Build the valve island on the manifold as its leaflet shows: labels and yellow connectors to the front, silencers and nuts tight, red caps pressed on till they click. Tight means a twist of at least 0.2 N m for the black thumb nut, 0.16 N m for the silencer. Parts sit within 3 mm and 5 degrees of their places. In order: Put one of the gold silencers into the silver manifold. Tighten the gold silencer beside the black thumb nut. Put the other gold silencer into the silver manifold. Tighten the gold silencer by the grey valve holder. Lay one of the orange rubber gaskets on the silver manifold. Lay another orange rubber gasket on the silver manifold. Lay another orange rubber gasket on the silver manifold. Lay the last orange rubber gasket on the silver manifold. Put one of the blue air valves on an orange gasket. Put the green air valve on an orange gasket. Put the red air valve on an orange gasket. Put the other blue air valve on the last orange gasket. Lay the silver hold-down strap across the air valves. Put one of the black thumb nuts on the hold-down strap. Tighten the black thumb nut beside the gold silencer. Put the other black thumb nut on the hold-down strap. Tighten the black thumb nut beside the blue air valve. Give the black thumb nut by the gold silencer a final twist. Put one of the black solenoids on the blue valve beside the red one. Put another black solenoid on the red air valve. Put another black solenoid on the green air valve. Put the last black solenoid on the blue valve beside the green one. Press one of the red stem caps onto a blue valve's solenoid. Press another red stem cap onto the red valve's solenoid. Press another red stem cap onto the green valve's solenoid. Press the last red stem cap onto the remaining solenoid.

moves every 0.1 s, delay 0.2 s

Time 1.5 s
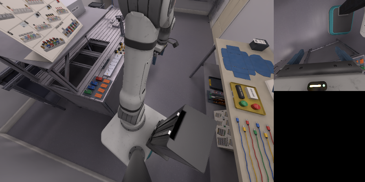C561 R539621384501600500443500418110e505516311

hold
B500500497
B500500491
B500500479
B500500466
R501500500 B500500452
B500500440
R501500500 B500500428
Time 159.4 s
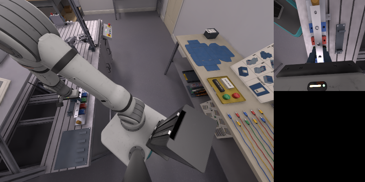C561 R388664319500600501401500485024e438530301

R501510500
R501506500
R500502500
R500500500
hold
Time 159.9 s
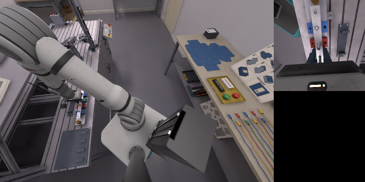C561 R388670319500600501401500485024e434533303

hold
R500501500500500500515
R500501500500500500507
hold
hold
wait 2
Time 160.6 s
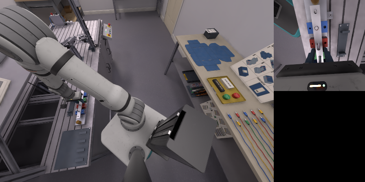C561 R388671319500600501401500485031e434533303

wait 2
R500490501
R499480503500497500500
R498472511500489500500
R497470522500480500500
R495477536499468500500
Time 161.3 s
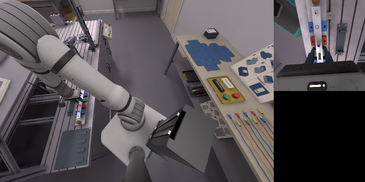C561 R388666320500600501402500482031e436531302

R494487546499458499500
R493497552500452499500
R492501554500449500500
R493505554500449501500
R493511553501451501500
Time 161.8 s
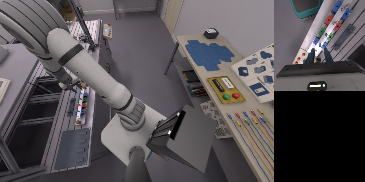C561 R385657342500600500436500423031e441530310

R493521547501457500500
R495529538501465500500
R497532524501476500500
R499530513501487500500
R499522505501494500500
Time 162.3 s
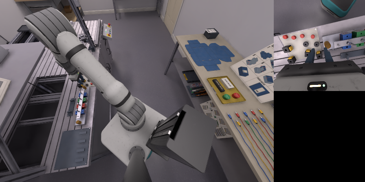C561 R382667366500600500507500400031e435541325

R500514501
R500507499
R500504499
hold
hold
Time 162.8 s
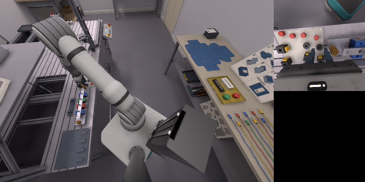C561 R382676368500600501515501401031e431548330

hold
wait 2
R500508500
R501515500
R500516500
R500512500
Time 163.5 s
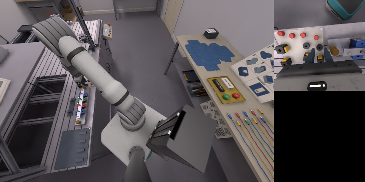C561 R381677368500600501515501401031e430549331

R500507499
R501505499
R500502500
hold
hold
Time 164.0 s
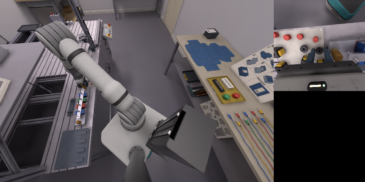C561 R381683368500600501515501401031e428552332

R501500500500500500469
hold
hold
hold
hold
hold
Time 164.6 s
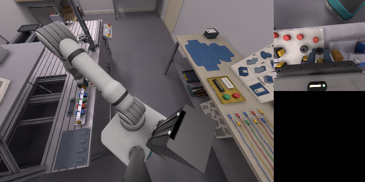C561 R382684368500600501515501401025e428553332

R500490499
R500479499500498500500
R500466496500489500500
R501459493500478500500
R501462488500465500500
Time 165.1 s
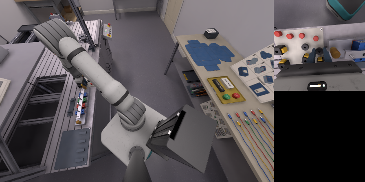C561 R382678368500600501518501402025e429550331

R502472485499456500500
R502483483499451500500
R502490483500449500500
R503495483500448500500
R502497483500448500500
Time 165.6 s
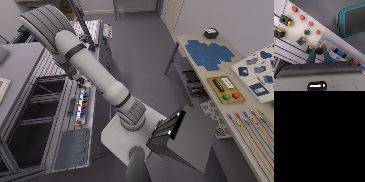C561 R382663360500600500578500438025e436539323

R502499483500449500500
R502499483500449500500
R503500483500449500500
R502501484500451500500
R502503487500462500500
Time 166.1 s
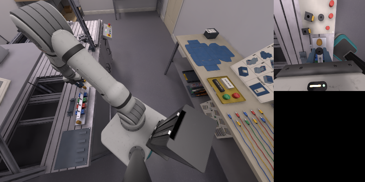C561 R383662352500600500598500518025e437536318

R501505492500475500500
R501505496500487500500
R500503499
R500501500
hold
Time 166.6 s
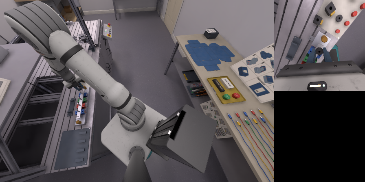C561 R384664347500600501571499571025e437535316

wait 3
R500502499
R501504499501500499500
R501505499
R501505500
R501506500
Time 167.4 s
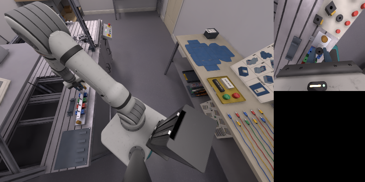C561 R384665346501600501571499570025e436536316

R500506500
R500506500
R500505500
hold
hold
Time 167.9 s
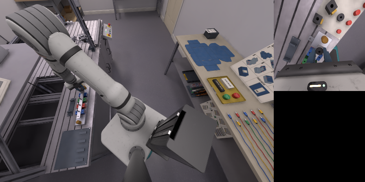C561 R384668346501600501571498571025e434537317

R500502500500522500500
R500502500501544500500
R500502500501554500500
R500502500501555501500
R500502500501556501500
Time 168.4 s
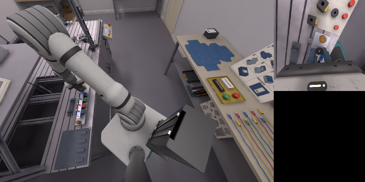C561 R384668347501600501589498546025e434537317

R500502500501556501500
R500502500500556501500
R500501500500556501500
R500501500501556501500
R500501500501556501500
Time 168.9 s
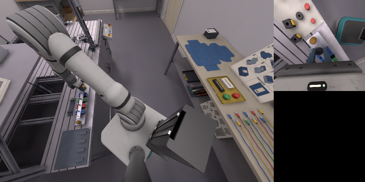C561 R384668347501600501587500450025e434537317

R500501500501556501500
R500501500501556501500
R500501500501556501500
R500501500501555501500
R500501500501555501500
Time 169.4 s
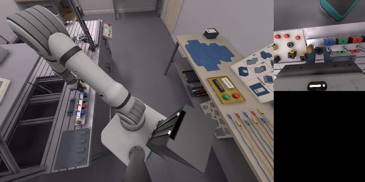C561 R384668347501600501504501400025e434537317

R500501500501556500500
R500501500501556500500
R500501500501556500500
R500501500501555500500
R500501500501555501500
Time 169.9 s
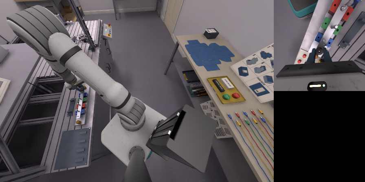C561 R384668347501600501418501443025e434538317

R500501500501556501500
R500501500501556500500
R500501500501556501500
R500501500501555501500
R500501500501555501500
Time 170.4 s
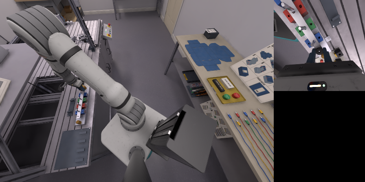C561 R384668347501600501408501540025e434538317

R500501500501556501500
R500501500501556501500
R500501500501553501500
R500501500501542500500
R500501500501529500514
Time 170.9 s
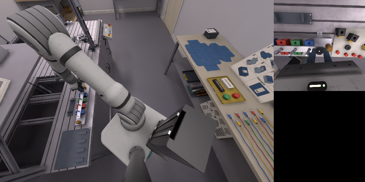C561 R384668347501600501484499599025e434538317

R500501500501515500507
hold
hold
hold
R500499500
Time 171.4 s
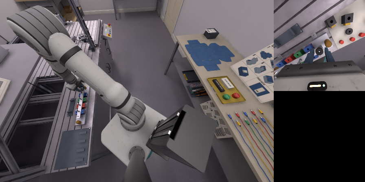C561 R384669347501600501530499595032e434538317

hold
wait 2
R500500500500477500500
R500500500500454500500
R500500500500444499500
R500500500499444499500
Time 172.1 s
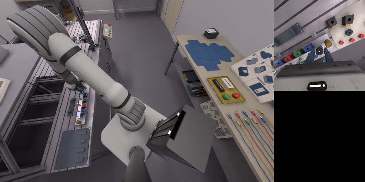C561 R384669347501600501518498598032e434538317

R500500500499444499500
R501500500499444500500
R501499499499443500500
R500499500500443499500
R500500500500444499500
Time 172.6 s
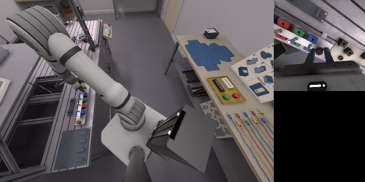C561 R384669346501600501425500566032e434538317

R500500500499444499500
R500500500499444499500
R500500500499444500500
R500500500500443500500
R500500500500443499500
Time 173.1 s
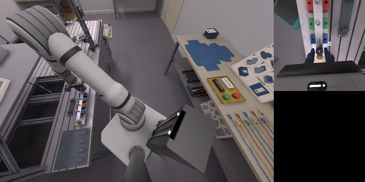C561 R384669346501600501405502470032e434538317

R500499500500444499500
R500500500499444499500
R501500500499444499500
R500500500500443499500
R500500500500443500500
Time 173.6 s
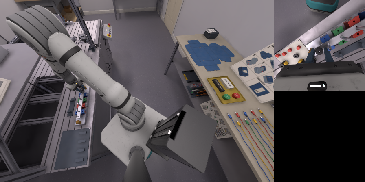C561 R384669347501600502477502403032e434538317

R500499500499444500500
R501499500499444499500
R500500500500443499500
R500500500500443499500
R500500500500444500500
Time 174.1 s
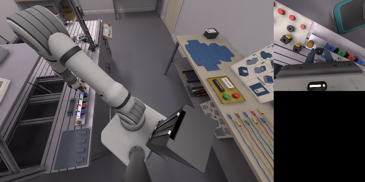C561 R384669346501600501571500430032e434538317

R500500500499444500500
R500500500499444499500
R500500500500444499500
R500499500500446500500
R501499500499459501500
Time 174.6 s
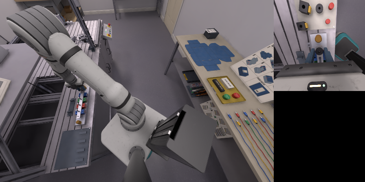C561 R384669347501600501597499525032e434538317

R501499500499475501500
R500499500499488500500
hold
hold
R500500500500500501468
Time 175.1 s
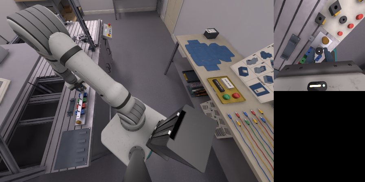C561 R384668347500600501563499578032e435537317

hold
R501499500500500500500
hold
hold
hold
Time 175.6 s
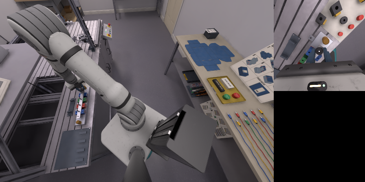C561 R384668346499600500563500578025e435537317

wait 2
R501500500500523500500
R501500500500546500500
R501500500500556500500
R501500500500557500500
R501500500500557500500
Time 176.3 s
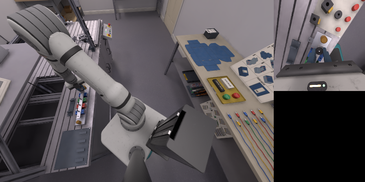C561 R384668347500600500584500554024e435537317

R501500500500557500500
R501499500500557500500
R501499500500557500500
R501499500500557500500
R501499500500557500500
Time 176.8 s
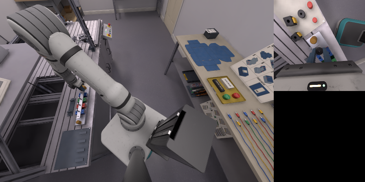C561 R384668346500600501590500456024e435537317

R501499500499557500500
R501499500499557500500
R501499500500557500500
R501499500500556500500
R501499500500556500500
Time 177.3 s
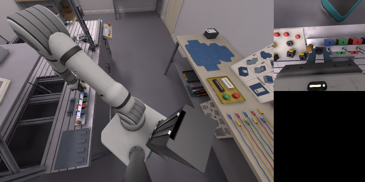C561 R384668347500600501508501400024e435537317

R501499500500557500500
R501499500500557500500
R501499500500556500500
R501499500500556501500
R501499500500557501500
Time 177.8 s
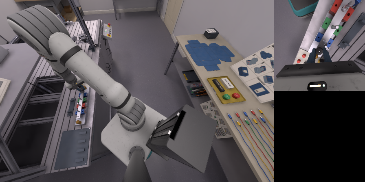C561 R384668347500600501419501442024e435537317

R501499500500557501500
R501499500500556501500
R501499500500556500500
R501499500500557500500
R501499500500557500500
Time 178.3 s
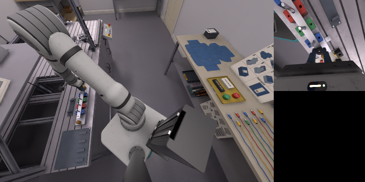C561 R385669347500600500408500540024e435537317

R501499500500556500500
R501499500500556500500
R501499500500554500500
R501499500500543500500
R501499500500528500514
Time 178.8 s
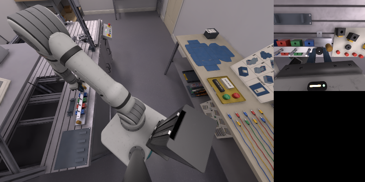C561 R385669347500600500487500599024e435537317

R501499500500514500508
hold
hold
R499500500500500500500
hold
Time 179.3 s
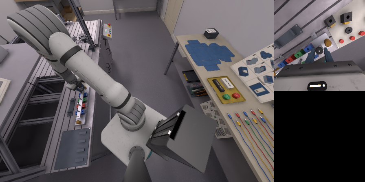C561 R385668347500600501532499595032e435537317

hold
hold
R500499500500477500500
R500499500500454500500
R500500500500444500500
R500500500500444500500
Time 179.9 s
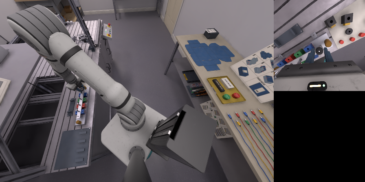C561 R384668347500600501521499598032e435537317

R500500500500443500500
R501499499500443500500
R501500499500444500500
R500500500500444500500
R500500500500443500500
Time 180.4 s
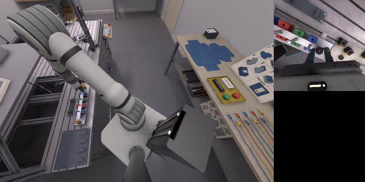C561 R384668347500600501435499576032e435537317

R500499500500443500500
R500499500500444500500
R500500500500444500500
R500500500500443500500
R500500500500443500500
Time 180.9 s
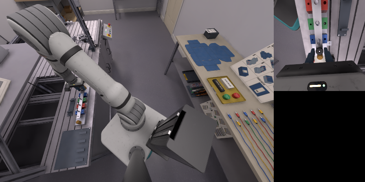C561 R384668346499600501404500473032e435537317

R500500500500444500500
R501500500501444500500
R501500500501443500500
R500499500500443500500
R500500500500444499500
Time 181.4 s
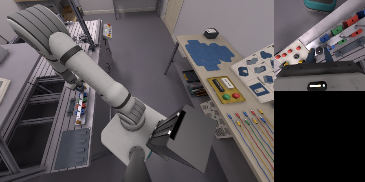C561 R385668346499600500474500404032e435537317

R500500500501444500500
R500500500500443500500
R500499500500443500500
R500500500500444500500
R500500500500444500500
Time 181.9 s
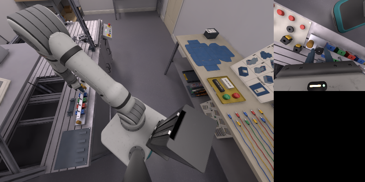C561 R384668347500600500570500428032e435537317

R500500500500443500500
R500500500500443500500
R500499500500444500500
R500499500500446501500
R500500500500459501500
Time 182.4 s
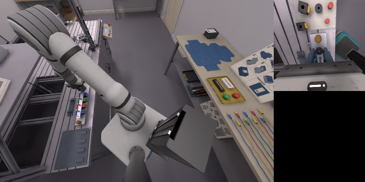C561 R384668347500600500597500523032e434537317

R500501500500475500500
R500500500500488500500
hold
hold
R501500499500501500469
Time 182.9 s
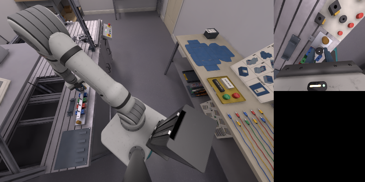C561 R384668347500600500565500576032e435537317

hold
R500500500
hold
hold
hold
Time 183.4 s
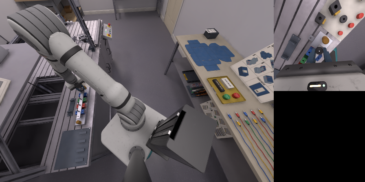C561 R385668346500600500565500576025e435537317

R500500501500522500500
R500500501500545500500
R500500501500556500500
R500500501500557500500
R500499501500557500500
R501499501500557500500
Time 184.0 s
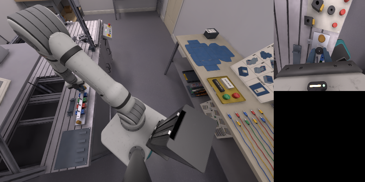C561 R384668346500600500594500534025e435537317

R501499501500557500500
R501499501500557500500
R501499501500557500500
R501499501500557500500
R502499500500557500500
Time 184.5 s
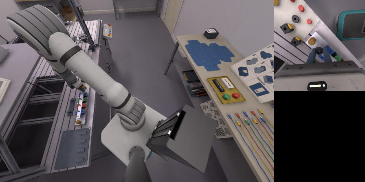C561 R384669346500600501578501438025e435537317

R502499500500557500500
R502499500500557500500
R502499500500557500500
R502499500500557500500
R502499499499557500500
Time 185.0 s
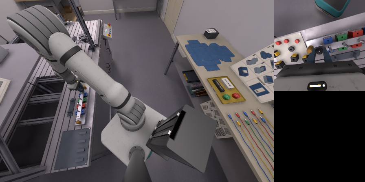C561 R384669346500600501497501400025e435537317

R502499499499557500500
R502499499500557500500
R501499499500557501500
R501499499500557501500
R501499499499557501500
